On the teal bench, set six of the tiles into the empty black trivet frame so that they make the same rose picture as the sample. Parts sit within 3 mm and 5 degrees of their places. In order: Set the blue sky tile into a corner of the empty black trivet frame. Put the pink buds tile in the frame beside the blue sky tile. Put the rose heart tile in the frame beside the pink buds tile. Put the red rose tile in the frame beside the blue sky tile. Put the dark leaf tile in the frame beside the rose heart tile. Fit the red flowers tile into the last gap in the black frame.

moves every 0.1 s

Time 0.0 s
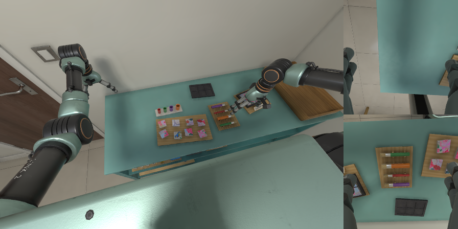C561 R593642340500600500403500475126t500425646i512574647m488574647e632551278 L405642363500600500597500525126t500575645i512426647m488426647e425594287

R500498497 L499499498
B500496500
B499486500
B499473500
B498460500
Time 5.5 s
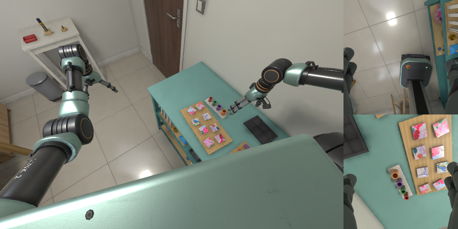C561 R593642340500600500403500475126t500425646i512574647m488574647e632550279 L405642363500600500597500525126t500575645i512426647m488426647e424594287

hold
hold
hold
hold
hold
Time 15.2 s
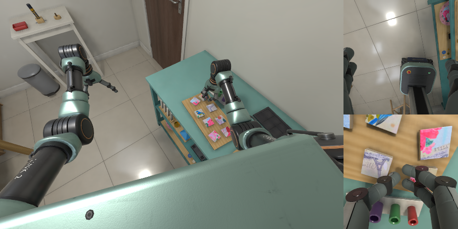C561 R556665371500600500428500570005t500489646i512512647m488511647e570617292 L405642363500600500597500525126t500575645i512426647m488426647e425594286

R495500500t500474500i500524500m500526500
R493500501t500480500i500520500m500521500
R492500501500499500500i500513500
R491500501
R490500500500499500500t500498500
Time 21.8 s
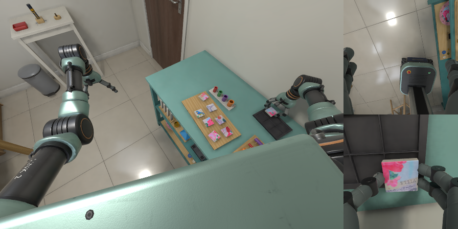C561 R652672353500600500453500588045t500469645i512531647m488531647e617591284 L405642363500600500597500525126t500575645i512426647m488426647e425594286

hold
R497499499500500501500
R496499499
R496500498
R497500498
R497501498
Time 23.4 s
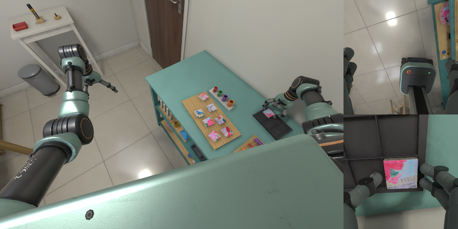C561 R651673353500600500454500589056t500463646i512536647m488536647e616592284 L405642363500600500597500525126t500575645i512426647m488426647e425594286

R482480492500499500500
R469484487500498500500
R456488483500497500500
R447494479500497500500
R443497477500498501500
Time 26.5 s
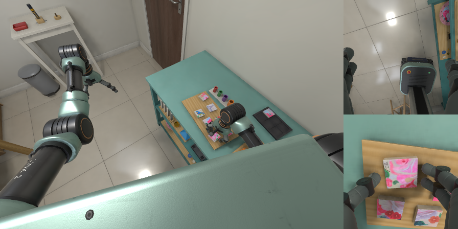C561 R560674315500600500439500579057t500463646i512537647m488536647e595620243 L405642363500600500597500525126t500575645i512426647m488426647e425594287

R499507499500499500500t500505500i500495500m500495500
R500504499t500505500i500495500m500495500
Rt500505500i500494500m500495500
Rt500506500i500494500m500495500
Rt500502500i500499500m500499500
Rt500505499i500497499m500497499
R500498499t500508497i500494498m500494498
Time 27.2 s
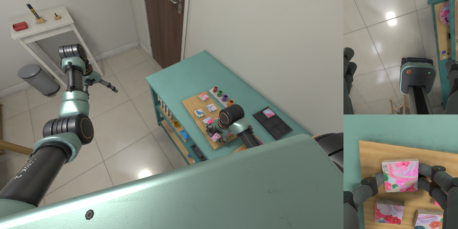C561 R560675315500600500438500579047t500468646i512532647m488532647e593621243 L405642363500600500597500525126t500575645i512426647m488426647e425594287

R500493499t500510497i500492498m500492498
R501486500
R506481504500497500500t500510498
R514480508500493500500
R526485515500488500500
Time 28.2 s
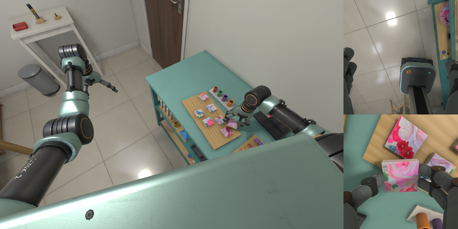C561 R589666332500600499410500544045t500469645i512531647m488531646e622595261 L405642363500600500597500525126t500575645i512426647m488426647e425594287

R552498522501478500500
R554498520501478500500
R554499517501477500500
R554499513501478499500
R555498509500478499500
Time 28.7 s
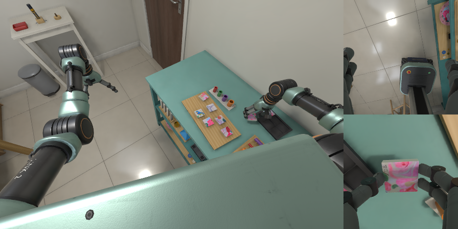C561 R619667342499600500400499504045t500469645i512531647m488531646e629581267 L405642363500600500597500525126t500575645i512426647m488426647e425594287

R556498505500477499500
R556501501500477500500
R557504498501477500500
R552507495501479499500
R547508494501481499500
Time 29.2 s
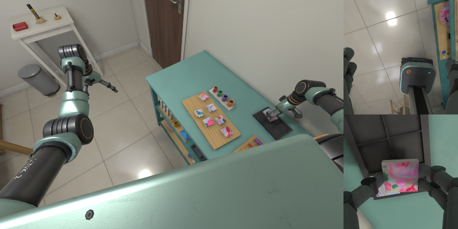C561 R649669343499600500407499464045t500469645i512531647m488531646e628581271 L405642363500600500597500525126t500575645i512426647m488426647e424594287

R534509494500485499500
R521508495500490499500
R509504497
hold
R499498498
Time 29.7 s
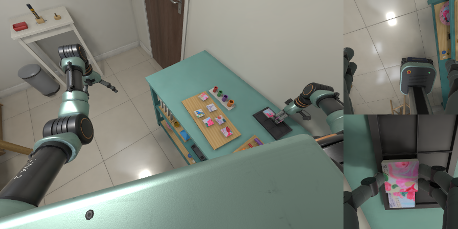C561 R657672341499600500412499453045t500469645i512531647m488531646e625586274 L405642363500600500597500525126t500575645i512426647m488426647e424594287

hold
hold
R500501498500499499500
R501503497
R500504497
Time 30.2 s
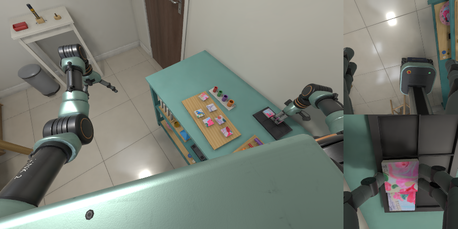C561 R658674341500600500412500453045t500469645i512531647m488531646e624586274 L405642363500600500597500525126t500575645i512426647m488426647e424594287

R499504498t500507499i500494499m500494499
R499503499t500502500i500498500m500498500
R499501499t500499500i500501500m500501500
Rt500498500i500502500m500502500
R499498498t500497500i500504500m500504500
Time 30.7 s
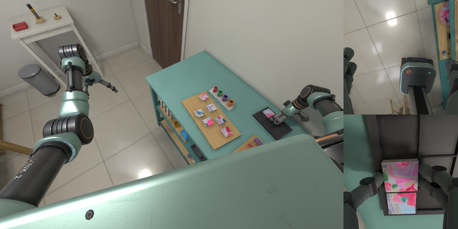C561 R657675341500600500412500453049t500466646i512533647m488533647e623588275 L405642363500600500597500525126t500575645i512426647m488426647e425594287

R500493498t500496500i500504500m500504500
R498487499t500495500i500505500m500505500
R492483501
R484481505i500502500
R472485509500499500500
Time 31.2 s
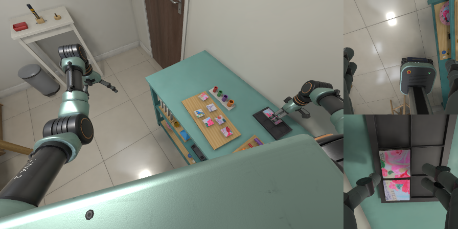C561 R653669343501600500412501453059t500461646i512538647m488538647e626583273 L405642363500600500597500525126t500575645i512426647m488426647e424594287

R461490513500498500500
R452493517500497500500
R448494519500497500500
R448494519500498500500
R448494520501498501500
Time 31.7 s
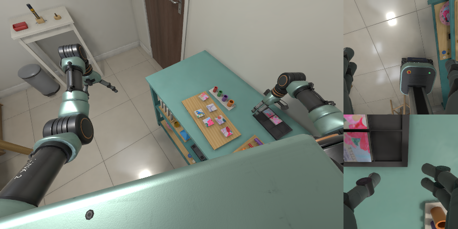C561 R627666353501600500414501449059t500461646i512538647m488538647e622589274 L405642363500600500597500525126t500575645i512426647m488426647e425594287

R448494520501497501500
R448495519500497500500
R448497519500497500500
R447498520500498500500
R449499519500498500500
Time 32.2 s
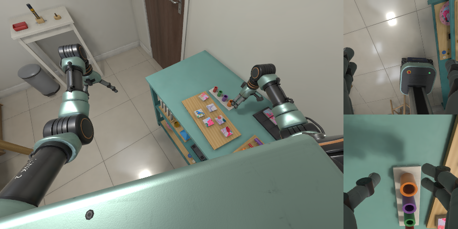C561 R599664364500600500417500444059t500461646i512538647m488538647e606605283 L405642363500600500597500525126t500575645i512426647m488426647e425594287

R447499519500497500500
R449499518500497500500
R449499519500498500500
R449499519500498500500
R449500519500497500500
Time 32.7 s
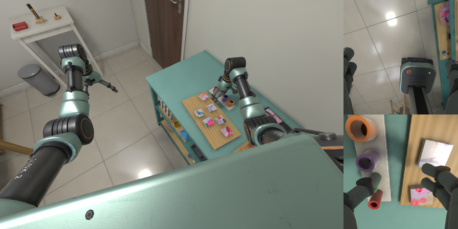C561 R571665375500600500420500440059t500461646i512538647m488538647e581612295 L405642363500600500597500525126t500575645i512426647m488426647e425594286

R453504517
R456509516501498500500
R468512511501498500500
R480512507
R491507503
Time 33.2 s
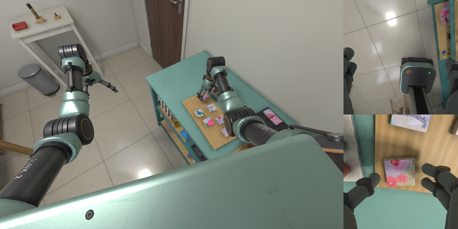C561 R553670382500600500422500438059t500461646i512538647m488538647e564611303 L405642363500600500597500525126t500575645i512426647m488426647e425594286

hold
hold
hold
hold
R501504500500499500500
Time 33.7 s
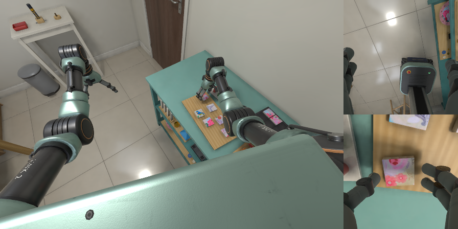C561 R553671383500600500422500438059t500461646i512538647m488538647e563611303 L405642363500600500597500525126t500575645i512426647m488426647e425594286

R502510500500498500500t500504500i500496500m500496500
R501510500t500505500i500495500m500495500
R500506500t500505500i500495500m500495500
R500502500t500505500i500495500m500495500
R500501498t500505500i500495500m500495500
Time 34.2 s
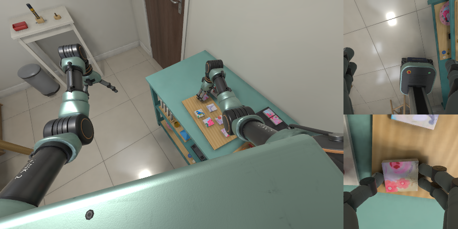C561 R554675383500600500423500437048t500467646i512532647m488532647e562610304 L405642363500600500597500525126t500575645i512426647m488426647e425594286

Rt500505500i500495500m500495500
Rt500502500i500499500m500499500
Rt500506498i500497499m500497499
R500498499t500509498i500494499m500494499
R500493499t500510498
R501485498500501500500i500492499m500493499
R507478496500507500500
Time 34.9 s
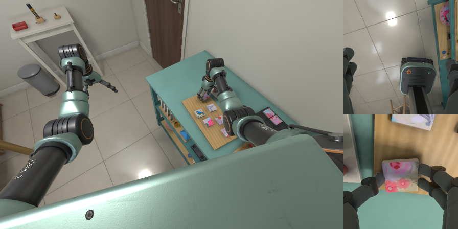C561 R554671383500600500421500438046t500469646i512531647m488532647e563610303 L405642363500600500597500525126t500575645i512426647m488426647e425594286

R515476494500516500500t500509498i500492498
R527479490500528500500
R539483487500539500500
R546491484500547500500
R549496483500551500500
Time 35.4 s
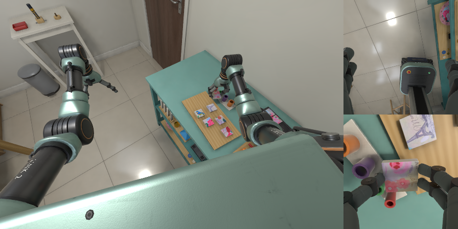C561 R573663377500600500400500500045t500469646i512531647m488531647e577612298 L405642363500600500597500525126t500575645i512426647m488426647e425594286

R551499482500553500500
R551499483500554500500
R550499483500554500500
R551498482500554500500
R551498482500553500500
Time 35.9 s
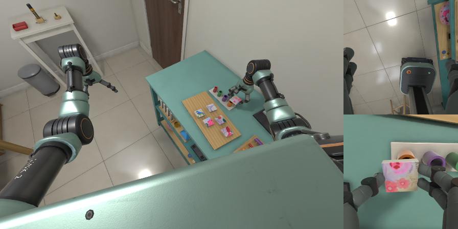C561 R601663368500600500446500584045t500469646i512531647m488531647e600606289 L405642363500600500597500525126t500575645i512426647m488426647e425594286

R550499483500553500500
R549501483501553500500
R551503482500554499500
R550504482500553500500
R549504482500552500500
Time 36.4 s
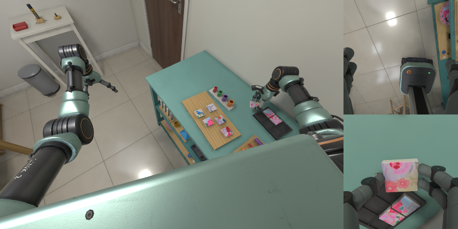C561 R628665359500600500542500591045t500469646i512531647m488531647e615596282 L405642363500600500597500525126t500575645i512426647m488426647e425594286

R547504483500550499500
R541504485501543499500
R530506488501532500500
R519507492500522500500
R508504496500511499500
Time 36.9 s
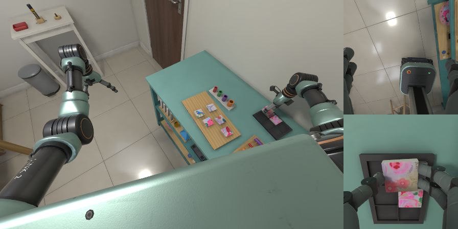C561 R645669354500600500587500549045t500469646i512531647m488531647e619591281 L405642363500600500597500525126t500575645i512426647m488426647e424594287

R502500498500503499500
R499498498
hold
B499500500
B491497499
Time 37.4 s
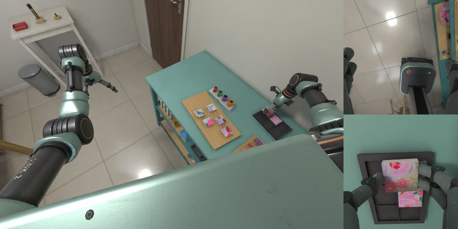C561 R646669353500600500588500548045t500469646i512531647m488531647e619591280 L405642363500600500597500525126t500575645i512426647m488426647e425594286

B478491498
B464485497
B455482497
B454482497
B461485497
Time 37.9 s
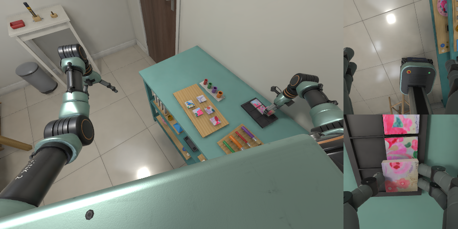C560 R645669354500600500588500548045t500469646i512531647m488531647e617591284 L405641364500600500597500525126t500575645i512426647m488426647e422595290

B474490497
B490496499
hold
hold
hold
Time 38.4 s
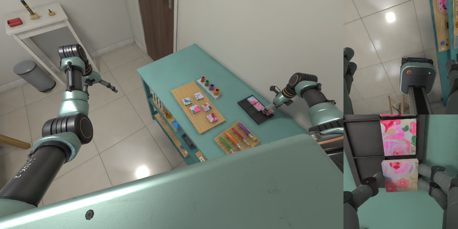C561 R646669353501600500588500548045t500469646i512531647m488531647e620591279 L405643363500600499597500525126t500575645i512426647m488426647e425593285

hold
hold
hold
hold
hold
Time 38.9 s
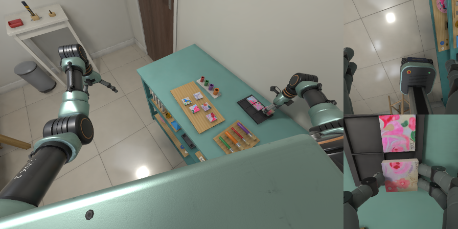C561 R646669354500600500588500548045t500469646i512531647m488531647e619591281 L405642363500600500597500525126t500575645i512426647m488426647e424594287

hold
R498504500500501500500
R498509501
R497509501500501500500
R499506500
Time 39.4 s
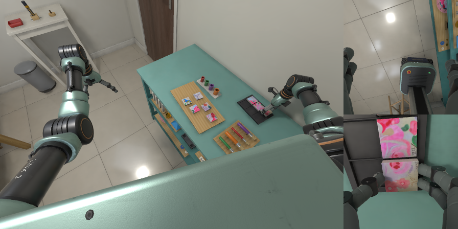C561 R645673354500600500588500547045t500469646i512531647m488531647e616593283 L405642363500600500597500525126t500575645i512426647m488426647e424594287

R499505499
R499504498501500500500t500507499i500494499m500494499
R499502498t500502500i500498500m500498500
R500500498t500499500i500501500m500501500
Rt500498500i500502500m500502500
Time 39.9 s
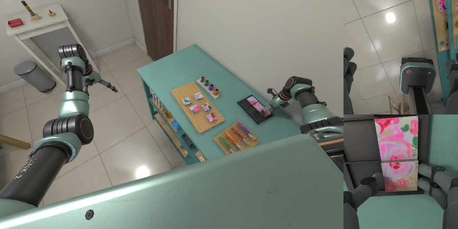C561 R645675354500600500588500547048t500467646i512532647m488532647e615594283 L405642363500600500597500525126t500575645i512426647m488426647e425594287

Rt500497500i500504500m500504500
R499494499t500496500i500505500m500505500
R498488499t500495500i500505500m500507500
R491482498500497500500m500504500
R481481499500493500500
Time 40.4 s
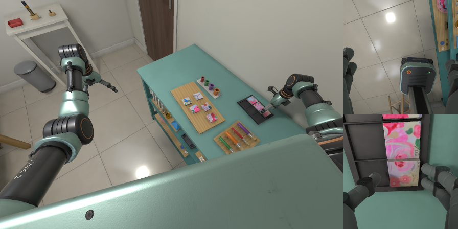C561 R642670354500600500587500550059t500462646i512538647m488538647e617592281 L405642363500600500597500525126t500575645i512426647m488426647e424594286

R468485499500487500500
R455489500500482500500
R446494501500479500500
R442498502500477500500
R439499501500475501500
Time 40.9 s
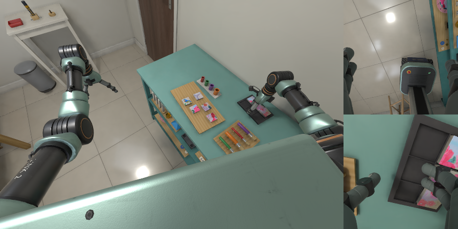C561 R616667356501600501563499578060t500461646i512538647m488538647e618596276 L405642363500600500597500525126t500575645i512426647m488426647e425594287

R440498501500475501500
R440498502500475500500
R440499502500476500500
R440499502500477500500
R441499501500477500500
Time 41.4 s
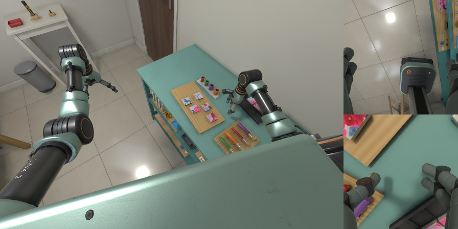C561 R583667357500600501521499598060t500461646i512538647m488538647e601611278 L405642363500600500597500525126t500575645i512426647m488426647e425594287

R441498501500476500500
R440498501500476500500
R439499502500476500500
R441500502500476500500
R445501501499477500500
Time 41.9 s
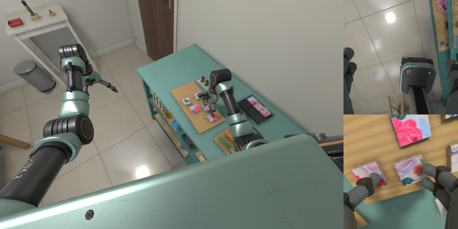C561 R551667358500600500476500597060t500461646i512538647m488538647e573622281 L405642363500600500597500525126t500575645i512426647m488426647e425594286

R451503501500480500500
R465506500500485500500
R477507500500490500500
R489505499
R497501499
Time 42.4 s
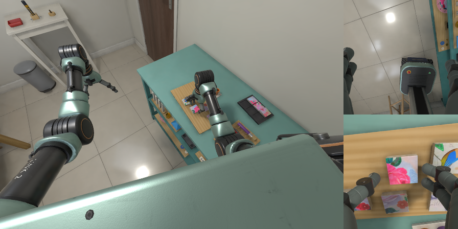C561 R537670359500600500457500590060t500461646i512538647m488538647e556624282 L405642363500600500597500525126t500575645i512426647m488426647e425594286

R500500499
hold
R501500499500499500500
R501506499500498500500
R500511499500497501500t500504500i500496500m500496500
R500511499t500505500i500495500m500495500
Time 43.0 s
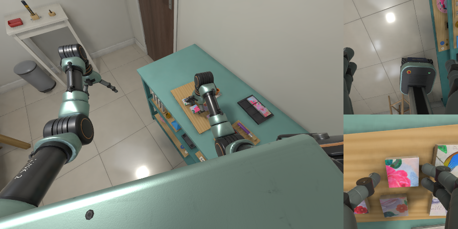C561 R537673359500600500455500589059t500462646i512537647m488538647e556624282 L405642363500600500597500525126t500575645i512426647m488426647e425594286

R500507499501499500500t500505500i500495500m500495500
R500504499t500505500i500495500m500495500
Rt500506500i500495500m500495500
Rt500506500i500495500m500495500
Rt500502500i500499500m500499500
Rt500505498i500497499m500497499
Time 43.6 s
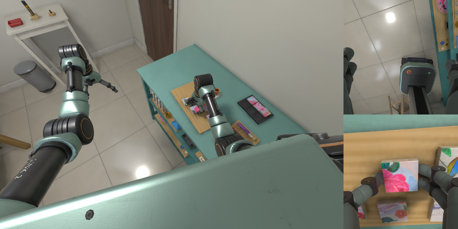C561 R537675359500600500454500589047t500468646i512532647m488532647e556624282 L405642363500600500597500525126t500575645i512426647m488426647e425594287

R501498499t500508498i500494499m500494499
R501493499t500510497i500493498m500493498
R502486499
R508481500t500510498i500492499m500492499
R518480501i500492499
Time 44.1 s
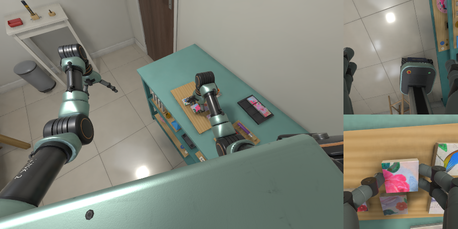C561 R539671359500600501454499589045t500469645i512531646m488532646e558624282 L405642363500600500597500525126t500575645i512426647m488426647e425594286

R533485504m500492499
R545490506
R555495507
R560498508500499500500
R562499508
